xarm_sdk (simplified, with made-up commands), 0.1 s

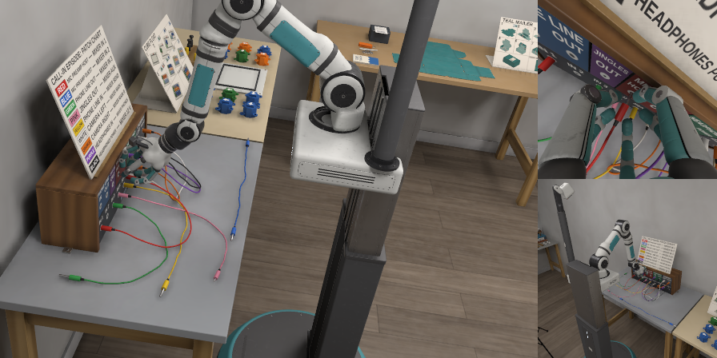R 633 17 154, 68 -1 -73, -24 -95 -21, 39, tips 0 -27 147, 26 -8 147, 16 22 146, -17 23 146, -26 -9 147. Camera 221 1493 1169, 0 -84 -55, -99 -8 13
arm.set_servo_cartesian([632.6, 17.1, 153.8, -163.7, -40.6, -25.2])
arm.set_gripper_position(210)
arm.move_thumb(0.0, -27.2, 146.7)
arm.move_index(25.7, -8.3, 146.6)
arm.move_middle(15.7, 22.4, 146.5)
arm.move_ring(-16.6, 22.6, 146.5)
arm.move_little(-26.4, -8.7, 146.7)

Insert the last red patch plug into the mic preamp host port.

arm.set_servo_cartesian([627.3, 16.9, 155.2, -162.7, -42.4, -25.4])
arm.set_gripper_position(213)
arm.move_thumb(0.0, -27.3, 146.7)
arm.move_index(26.7, -8.3, 146.6)
arm.move_middle(15.7, 22.6, 146.4)
arm.move_ring(-16.8, 23.2, 146.1)
arm.move_little(-26.1, -8.9, 146.8)
